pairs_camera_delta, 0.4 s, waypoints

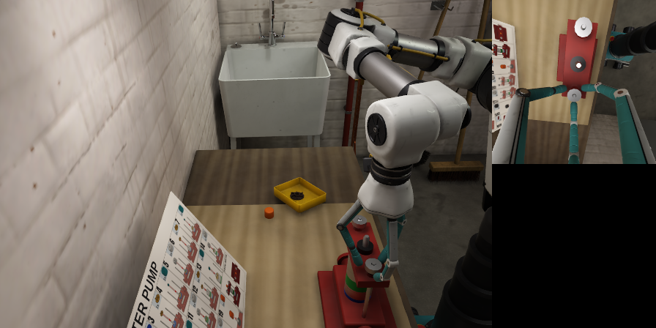R 234 185 719, 5 83 55, 90 20 -38, 36, tips 0 -24 199, 22 12 200, -21 12 199. Camera 788, -5 -83 -56

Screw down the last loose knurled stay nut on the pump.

position x=+0 y=+0 z=+0 rotation rx=-3.2 ry=-48.9 rz=-32.8 grip=+1 thumb thumb_x=+0 thumb_y=+0 thumb_z=+0 index index_x=+0 index_y=+0 index_z=+0 middle middle_x=+0 middle_y=+0 middle_z=+0
